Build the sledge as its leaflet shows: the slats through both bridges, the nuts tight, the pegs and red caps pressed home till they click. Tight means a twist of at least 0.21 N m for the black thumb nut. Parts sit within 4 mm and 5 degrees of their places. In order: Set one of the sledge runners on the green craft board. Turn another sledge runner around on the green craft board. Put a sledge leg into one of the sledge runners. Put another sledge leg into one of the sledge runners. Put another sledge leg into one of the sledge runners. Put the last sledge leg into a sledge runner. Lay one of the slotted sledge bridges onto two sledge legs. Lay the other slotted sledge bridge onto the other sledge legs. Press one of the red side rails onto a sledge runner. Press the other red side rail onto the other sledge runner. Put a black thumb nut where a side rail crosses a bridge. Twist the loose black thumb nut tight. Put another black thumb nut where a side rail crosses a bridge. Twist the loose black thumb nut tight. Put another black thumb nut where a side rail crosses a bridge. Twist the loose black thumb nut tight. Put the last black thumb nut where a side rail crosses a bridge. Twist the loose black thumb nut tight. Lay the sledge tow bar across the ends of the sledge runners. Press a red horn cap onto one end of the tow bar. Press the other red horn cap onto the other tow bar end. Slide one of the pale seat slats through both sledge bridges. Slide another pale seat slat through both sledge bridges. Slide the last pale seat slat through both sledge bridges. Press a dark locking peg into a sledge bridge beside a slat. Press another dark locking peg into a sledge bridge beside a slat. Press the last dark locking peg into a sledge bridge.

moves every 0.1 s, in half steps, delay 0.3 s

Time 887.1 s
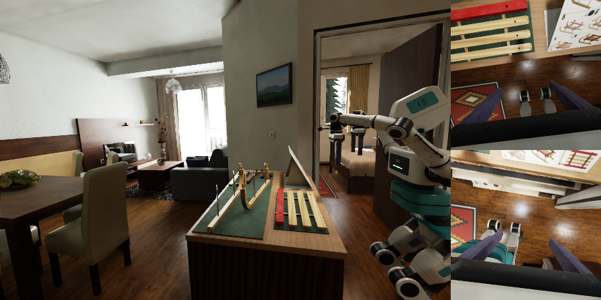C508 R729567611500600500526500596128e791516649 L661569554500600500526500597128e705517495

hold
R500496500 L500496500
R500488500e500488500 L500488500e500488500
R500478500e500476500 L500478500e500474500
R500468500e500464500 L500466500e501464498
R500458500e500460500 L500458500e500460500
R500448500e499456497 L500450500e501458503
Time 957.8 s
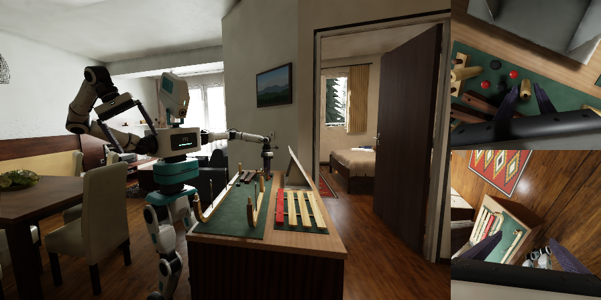C508 R419516440541591508410541486128e341493476 L579608655500600501526501403044e511528683

L500500500500500500460
L500500500500500500460
hold
L500500500500500500465
hold
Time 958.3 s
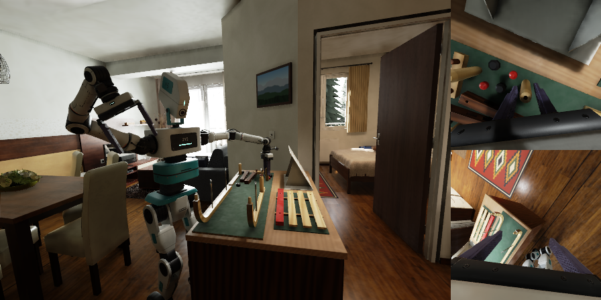C508 R419516440541591508410541486128e341493476 L579610655500600501526501403035e511528683

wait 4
L492480487500502500500
L480462471
L462458448500504500500
L449464429500508500500
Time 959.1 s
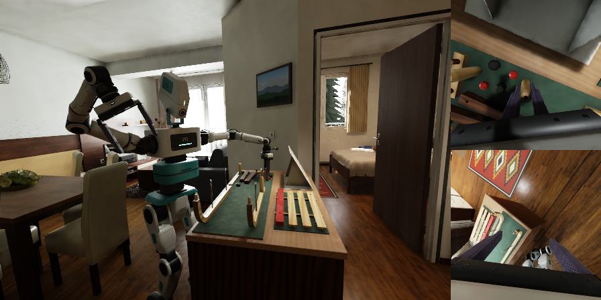C508 R419516440541591508410541486128e341493476 L579609655500600501526501403024e510528683

L441470420500508500500
L440472418499508502500
L441472416499508502500
L441470416499508502500
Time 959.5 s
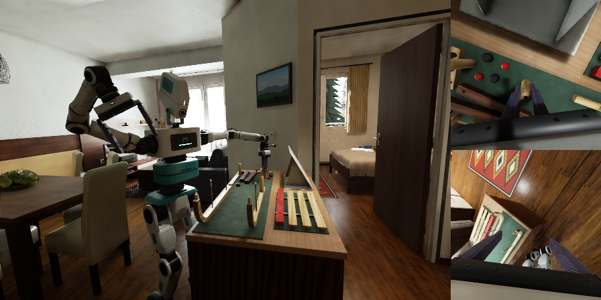C508 R419516440541591508410541486128e341493476 L572601645501600501522501402024e508527685

L439470415499508502500
L439472415499508504500
L440472418499508502500
Re500500500 L440472418499508502500e532492464
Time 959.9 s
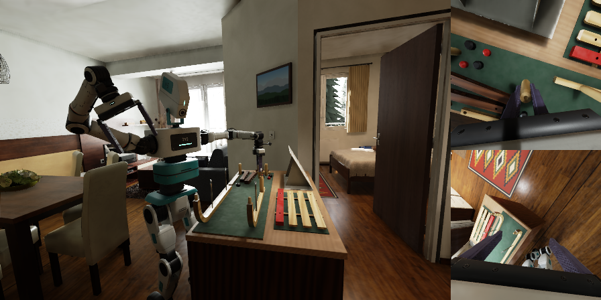C508 R419516440541591508410541486128e341493476 L557594624501600501516501401024e511527683

L440472418499508502500
L441470416497508501500
L441472416499508502500
L441472416499508502500
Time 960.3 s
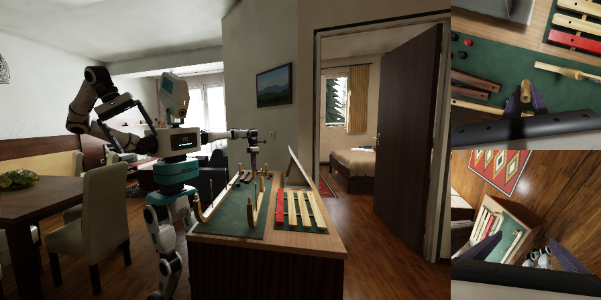C508 R419516440541591508410541486128e341493476 L545589608500600501510501401024e516527677

L440472418500508500500
L440472418500508500500e534478421
L441470416497508501500e529476417
L441470416497508501500e523476409
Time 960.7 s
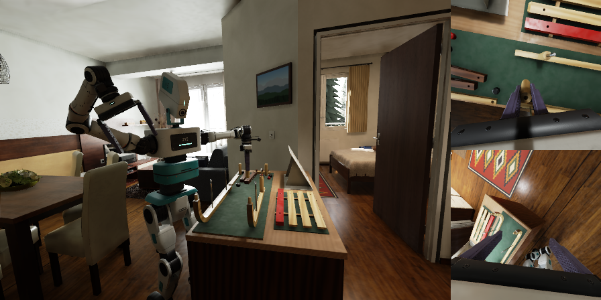C508 R419516440541591508410541486128e341493476 L530581587500600501503501400024e528524659

L440472418499508502500
L440472418500508500500
L441472416498508499500
L441472416497508501500
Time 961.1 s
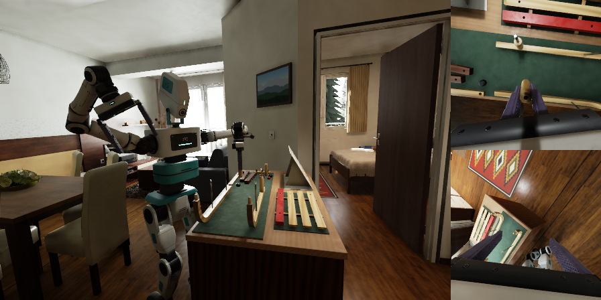C508 R419516440541591508410541486128e341493476 L518576571500600501498501400024e532520643

L440470418499508502500
L442470418500508500500e478470405
L443472417498508499500e470470409
L441472416497508501500e465476411
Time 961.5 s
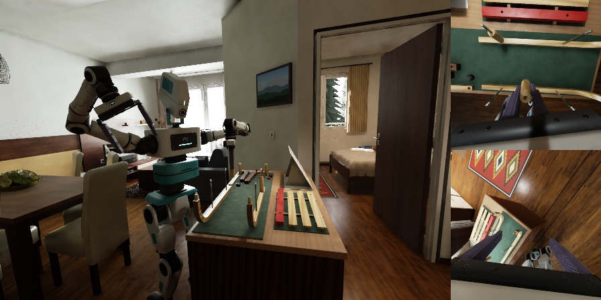C508 R419516440541591508410541486128e341493476 L505569552500600501492501400024e533515620

L440472418497508501500
L445476422498508499500
L458484440498506499500
L472492462498504499500
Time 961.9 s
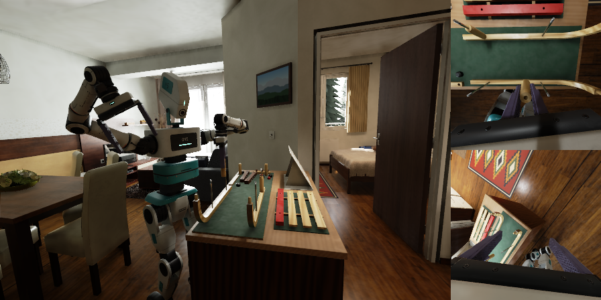C508 R419516440541591508410541486128e341493476 L492563534500600502486502401024e526509599

L488496479
L495498490
hold
hold
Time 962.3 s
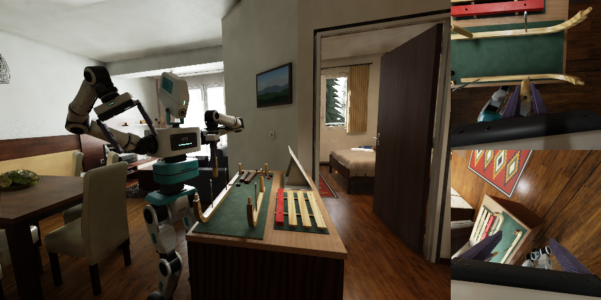C508 R419517440541591508410541486128e341493476 L482559521500600502481502402024e518506585

hold
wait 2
L491506503
L480512504
L477516505
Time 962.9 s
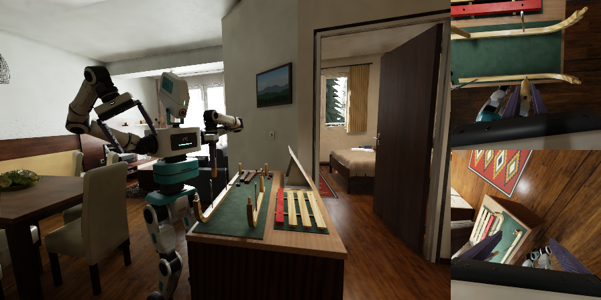C508 R419516440541591508410541486128e341493476 L481559520500600501481501402024e517506584

L482518505499500502500
L491518503
L497516501
hold
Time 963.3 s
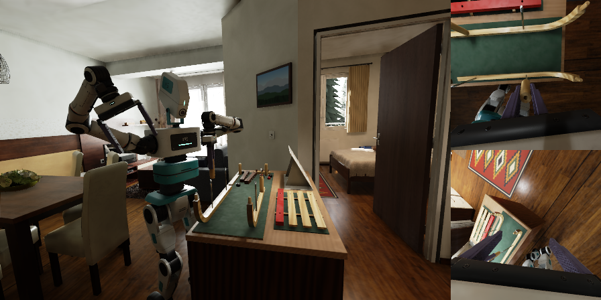C508 R419516440541591508410542486128e341493476 L478561520501600501481501402024e517506583

L500510500
hold
hold
L500500500
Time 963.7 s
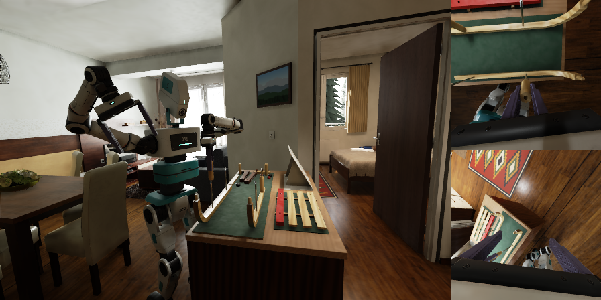C508 R419516440541591508410542486128e341493476 L477563521500600500481500402024e517508583

L500490500
L500488500
L500490500
hold
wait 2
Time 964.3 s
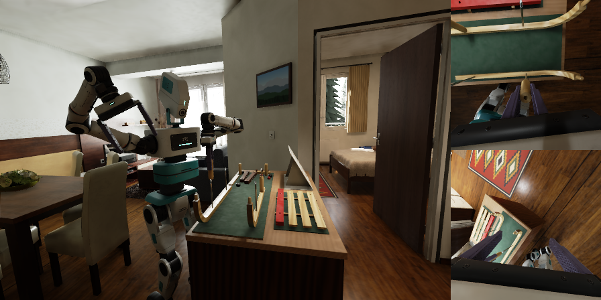C508 R419517440541591508410542486128e341493476 L477562521500600501481500402024e517507583

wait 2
L498506499
L496514499501500498500
L498516499
L500514500
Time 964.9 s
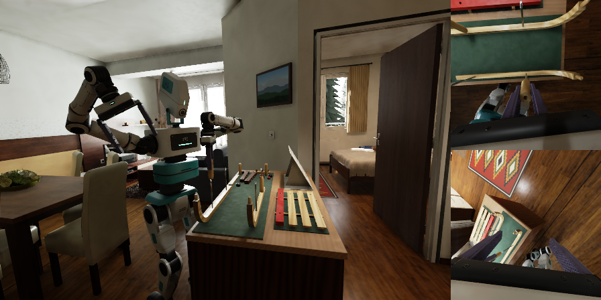C508 R419516440541591508410541486128e341493476 L477562521500600501481500402024e517507583

hold
hold
hold
L500518500
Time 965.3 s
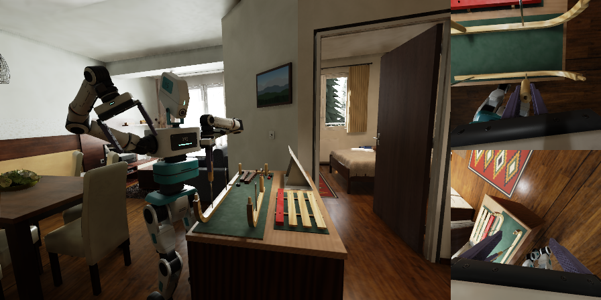C508 R419516440541591508410541486128e341493476 L476565521501600501481501402024e517508582

L500540500
L500562500
L500582500
L503590499
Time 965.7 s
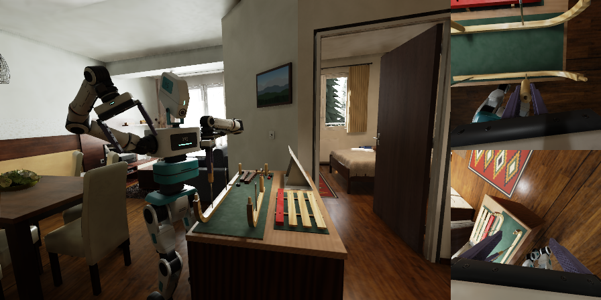C508 R419516440541591508410542486128e341493476 L476567521501600501481501402024e517509582

L500588500
L500582500
L500576500
L500558500
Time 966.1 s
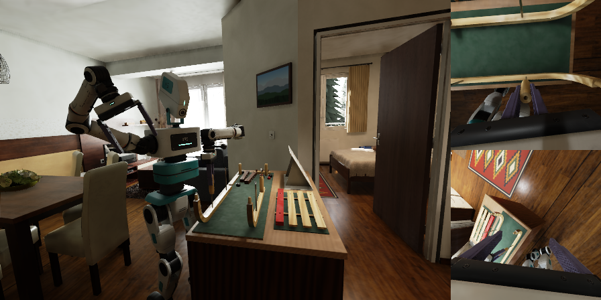C508 R419517440541591508410542486128e341493476 L477585520500600501481501402024e519517582

L500538500
L500524500
L500518500
L502512501
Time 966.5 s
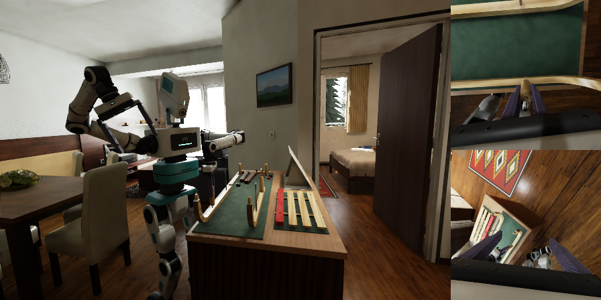C508 R419516440541591508410541486128e341493476 L476600520500600501481501402024e519526582

hold
hold
hold
hold
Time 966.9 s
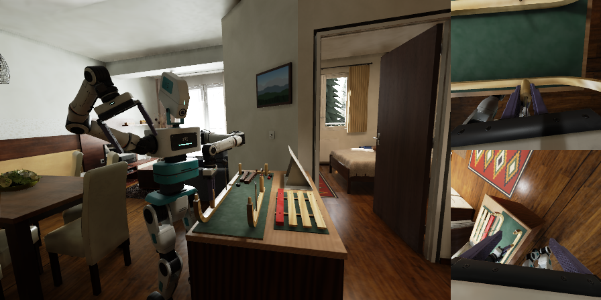C508 R419516440541591508410541486128e341493476 L476603520500600501481501402024e519528581

L500500500500500500516
hold
hold
hold
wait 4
